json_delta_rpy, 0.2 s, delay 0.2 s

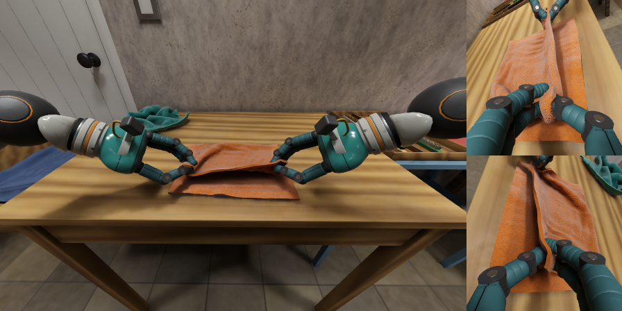R 463 -101 851, 33 70 -63, 88 0 47, 0, tips 0 -7 145, 12 4 146, -12 6 148. L 464 99 853, 29 -79 -55, -88 1 -47, 0, tips 0 9 145, 12 -2 146, -12 -1 147. Base. Head 0 34. Camera 196 0 1060, 83 0 -56, 0 -100 0

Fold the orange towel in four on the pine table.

{}
